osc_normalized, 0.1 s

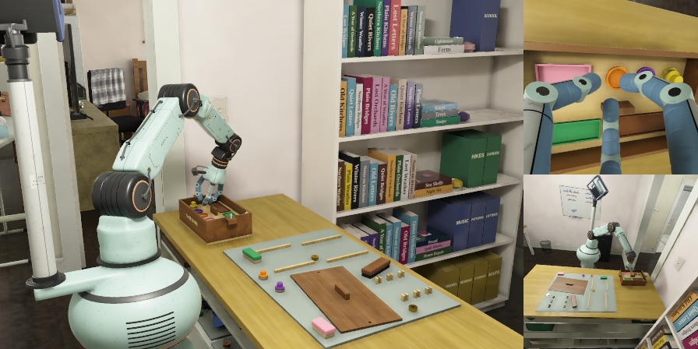R 455 -385 936, 25 29 -92, 92 -38 12, 22, tips 0 -20 147, 16 9 146, -17 10 146. Base. Camera -1361 248 1586, 87 -41 -28, -43 -90 -1

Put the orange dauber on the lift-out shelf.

[-0.150, -0.009, -0.004, -0.029, 0.026, -0.016, 0.65, 0.000, 0.000, 0.000, 0.000, 0.000, 0.000, 0.000, 0.000, 0.000, 0.000, 0.000, 0.000]
